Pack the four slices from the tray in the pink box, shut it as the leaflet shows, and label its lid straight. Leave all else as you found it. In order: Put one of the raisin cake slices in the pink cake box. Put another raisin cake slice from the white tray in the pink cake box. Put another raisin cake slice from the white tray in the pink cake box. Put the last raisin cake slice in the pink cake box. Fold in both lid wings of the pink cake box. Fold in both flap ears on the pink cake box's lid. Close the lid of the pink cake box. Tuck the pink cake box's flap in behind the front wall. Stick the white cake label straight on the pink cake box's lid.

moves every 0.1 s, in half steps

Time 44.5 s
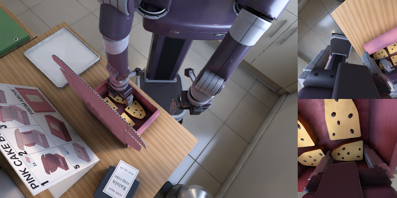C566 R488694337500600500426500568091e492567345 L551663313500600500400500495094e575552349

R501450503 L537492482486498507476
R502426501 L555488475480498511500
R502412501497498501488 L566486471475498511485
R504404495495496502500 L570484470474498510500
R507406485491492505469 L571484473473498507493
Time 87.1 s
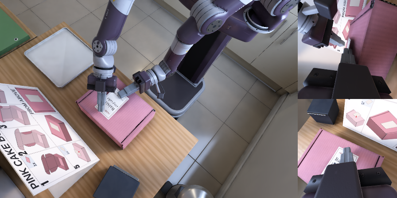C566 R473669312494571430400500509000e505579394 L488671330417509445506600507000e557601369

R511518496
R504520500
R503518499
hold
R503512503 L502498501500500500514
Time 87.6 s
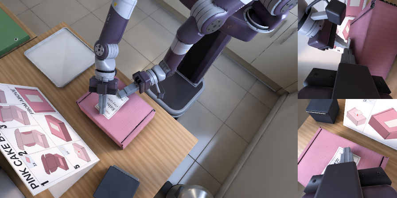C566 R474672311494570429400500509000e506583393 L488671330417509445506600507000e557601369

L502496501500500500509
L505496502
L518502513
L536496523
L552494535
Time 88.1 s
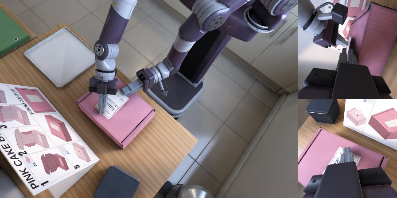C566 R474672311494570429400500509000e506583393 L492670332417509445506600507009e557599370

R505510504 L566490539
R512498512 L578486527
R521486522 L587482507
R529486533 L592480487
R533494535 L591476473499500502517
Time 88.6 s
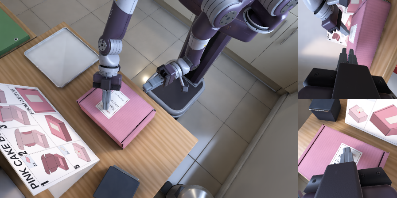C566 R478670316493570429400500509000e508579395 L515666336417509445507600507011e563593369

R525510527 L588474465
R514522513 L585474462499500502530
R506518505 L579474461
R506510507 L569474463499500502516
R513498515 L556478468
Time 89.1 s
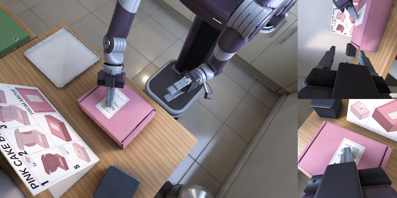C566 R480672318493570429400500509000e509579397 L534660327417509445506600507069e578587354

R522486525 L541482477
R529486533 L525486489
R532496536e517486521
R523512528e511504514
R510520516
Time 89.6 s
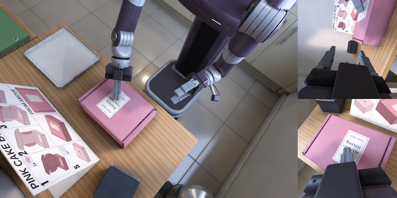C566 R486672326493570429400500509000e513575401 L540658324417509445506600507069e584585349

R504514506
R503508503
R504488506
R504462511503502499514
R501434527498506499513
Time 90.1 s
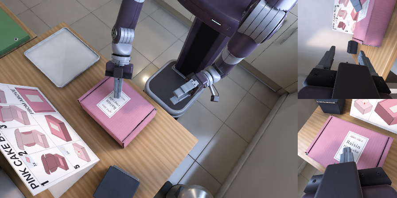C566 R487667327493570429401500510013e513572402 L539658323417509445506600507069e584585349

R500428553497510501536
R497438580495518502500
R496454597493522501540
R493462602493524501540
R493466598493522501540
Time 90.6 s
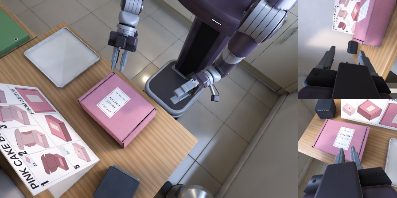C566 R486654347480566428403500526021e520557419 L540658323417508445506600507069e584585349

R494472581496518500540
R496480562497514501519
R498490534
R500496511500504500500
hold
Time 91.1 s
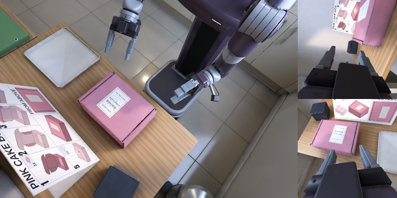C566 R484650360472564429407500536070e523552428 L539658323417509445506600507069e584585349

hold
hold
L501498503
hold
hold
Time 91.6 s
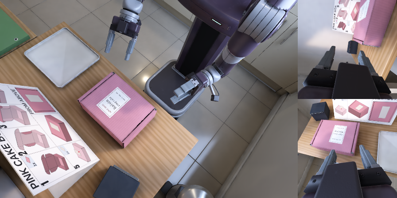C566 R484650361472564429407500536070e524552428 L539658323417509445506600507069e584585349

hold
hold
hold
hold
hold
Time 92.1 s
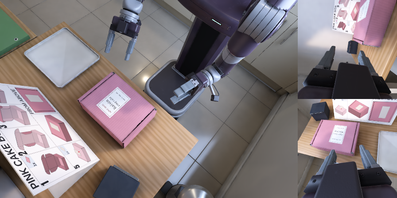C566 R484650360472564429407500536070e524552428 L539658323417509445506600507069e584585349

done
